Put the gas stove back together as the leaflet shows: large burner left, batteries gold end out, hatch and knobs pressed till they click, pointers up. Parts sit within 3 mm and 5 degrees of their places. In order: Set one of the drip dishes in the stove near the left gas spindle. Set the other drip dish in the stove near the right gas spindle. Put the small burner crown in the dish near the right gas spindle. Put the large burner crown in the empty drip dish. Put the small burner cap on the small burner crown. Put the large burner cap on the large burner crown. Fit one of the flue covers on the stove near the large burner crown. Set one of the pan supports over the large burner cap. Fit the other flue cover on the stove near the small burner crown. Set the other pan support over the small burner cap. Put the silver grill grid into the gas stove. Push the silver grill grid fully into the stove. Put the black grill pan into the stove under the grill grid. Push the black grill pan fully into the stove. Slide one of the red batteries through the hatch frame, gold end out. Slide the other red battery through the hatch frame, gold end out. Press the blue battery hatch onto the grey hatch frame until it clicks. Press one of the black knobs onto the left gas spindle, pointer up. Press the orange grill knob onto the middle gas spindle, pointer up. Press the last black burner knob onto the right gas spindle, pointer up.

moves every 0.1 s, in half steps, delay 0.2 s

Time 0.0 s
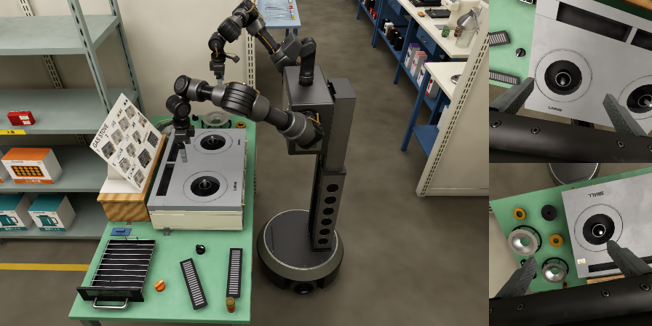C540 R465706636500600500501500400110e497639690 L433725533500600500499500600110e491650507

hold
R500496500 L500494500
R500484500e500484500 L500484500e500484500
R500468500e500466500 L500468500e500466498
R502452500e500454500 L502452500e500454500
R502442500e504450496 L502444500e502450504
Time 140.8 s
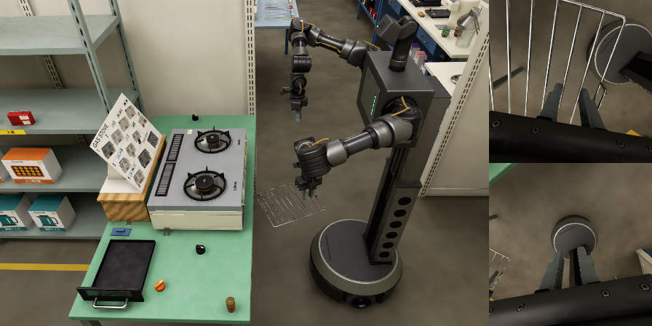C540 R561751624508600496531501595023e562660683 L562795533500600500594500534028e553695482

L469504591500536502500
L461504586500534502500e487498587
L455506572500530502500e491492572
L452504556500526502500
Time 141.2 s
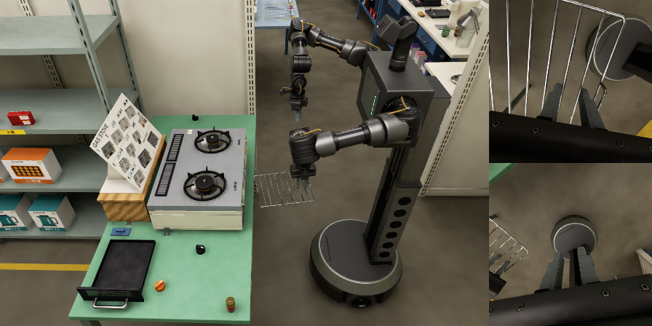C540 R560751624508600496531501595023e562660683 L558797552501600500600499509028e548697501

L469502531500516502500
hold
L500498500
hold
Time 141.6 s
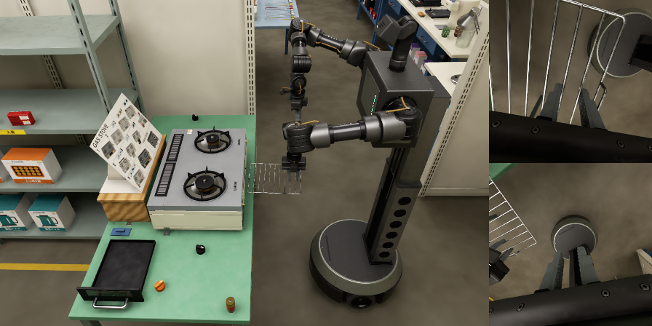C540 R560751624508600496531501595023e562660683 L549798564501600499600499491028e547696513

L500498500
L498500500500500502500
L492500500
L488498500502500502500
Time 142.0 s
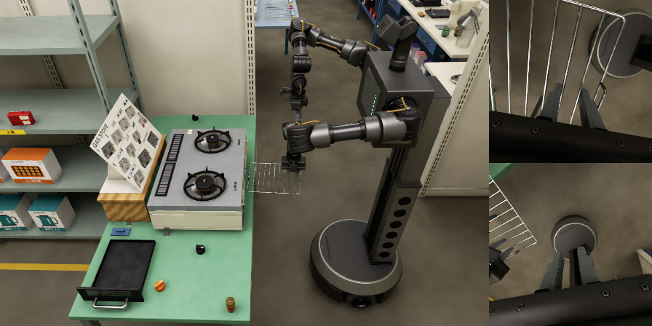C540 R561751624508600496531501595023e562660683 L549798564500600500600499491028e547696513

L488498500
L488498498
L488500498500498502500
L488498500
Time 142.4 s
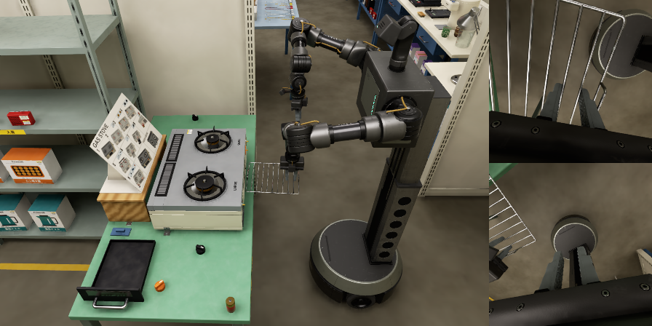C540 R560751624508600496531501595023e562660683 L547798565500600500600500491028e547696513

L488498500
L488498500
L490498498
L492498494
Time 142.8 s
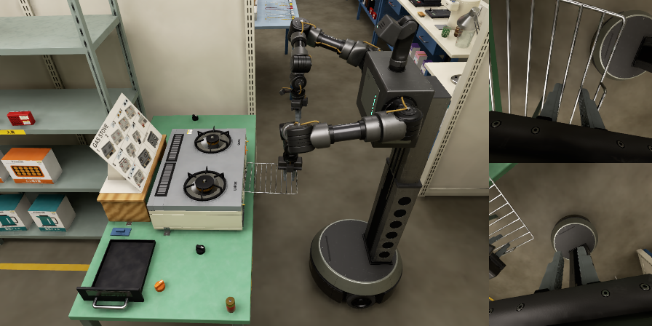C540 R560751624508600496531501595023e562660683 L545798565500600500600500491028e547696513

L494498490
L496500490
L494500494
L492498496
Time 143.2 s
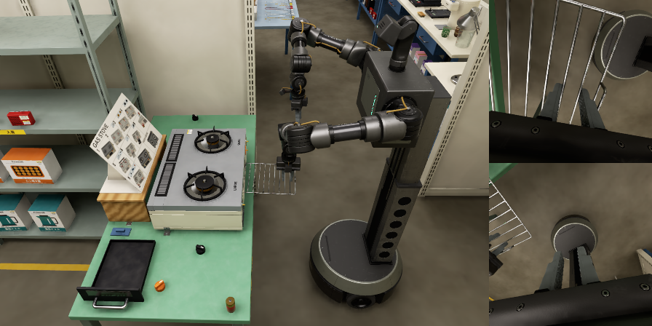C540 R560751624508600496531501595023e562660683 L543798564500600500600500491028e547696512

L490498500500498502500
L490498504
L490498504
L492498504500498502500
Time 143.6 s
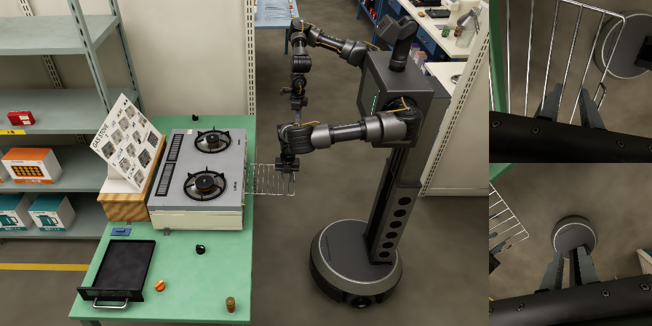C540 R560751624508600496531501595023e562660683 L541798563500600500600500492028e547696511

L494498502
hold
hold
hold
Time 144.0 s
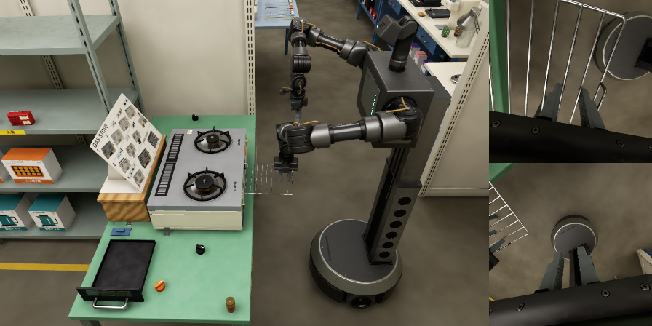C540 R560751624508600496531501595023e562660683 L540798564499600500600501493028e547696512

L484498507500498500500
L468498513500496500500
L457498518500494500500
L455500516500494502500
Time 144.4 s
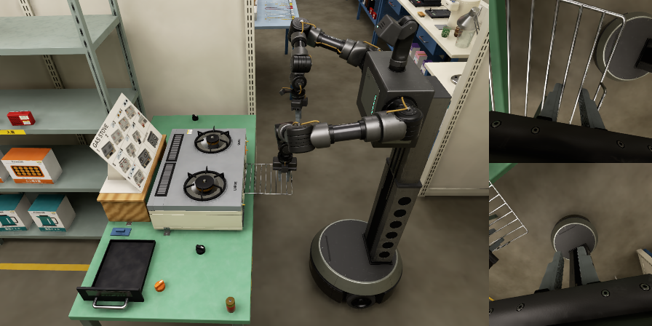C540 R561751624508600496531501595023e562660683 L538798564500600500600500494028e547696513

L450500510
L446500506
L446498502
L444498502e501496528
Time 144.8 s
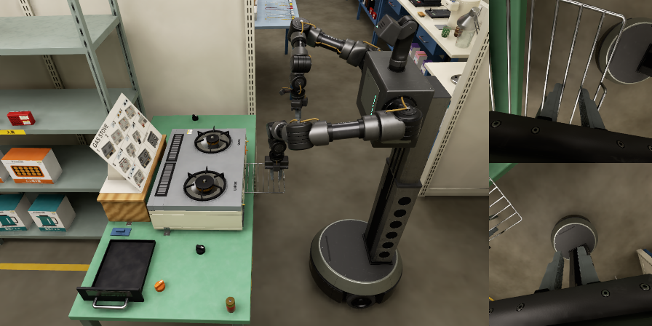C540 R560751624508600496531501595023e562660683 L528798567500600500600500497028e547697518

L444500502e499498536
L442500504
L444500502
L446500502
